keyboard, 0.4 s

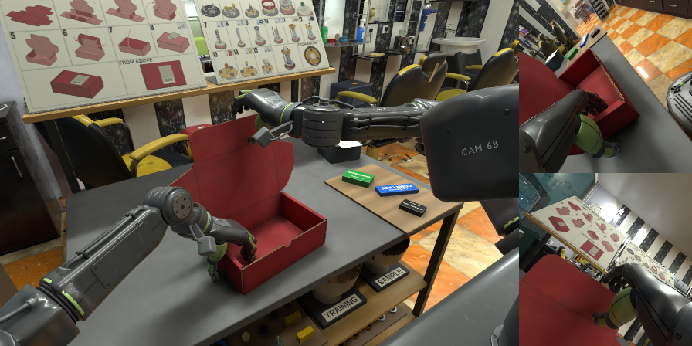R -41 233 643, -45 67 59, -41 -74 53, 60, tips 15 10 125, 21 85 125, 4 85 125, -13 85 122, -28 87 110. L -72 488 462, -1 100 -1, -81 -1 -58, 70, tips 15 -4 124, 21 -88 126, 4 -88 125, -13 -90 122, -27 -91 109. Base. Camera 1366, -2 49 87, 100 3 0

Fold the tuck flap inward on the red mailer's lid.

R> d1 f35 w2 i7 j5 x1 L> s1 z3 middle 0 -1 0
